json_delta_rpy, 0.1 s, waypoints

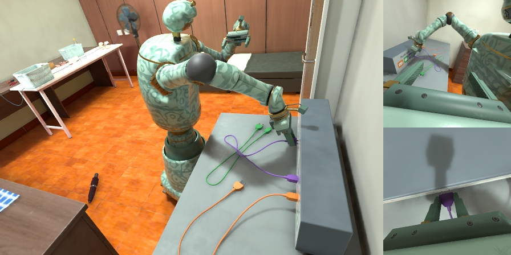R 598 -344 871, 39 -6 -92, -15 -99 0, 30. L 367 129 1120, -14 -97 -19, -99 15 0, 110. Base. Camera 456 -1057 1465, -28 77 -57, 96 21 -18

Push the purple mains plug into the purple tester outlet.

{"right": {"position": {"x": 0.0, "y": -0.3, "z": 0.7}, "rotation": {"roll": 0.4, "pitch": 0.1, "yaw": -0.4}, "grip": 0.00}, "left": {"position": {"x": -0.2, "y": -0.3, "z": 0.1}}, "base": {"forward": 0.4, "left": -0.2, "turn_left": 0.1}}
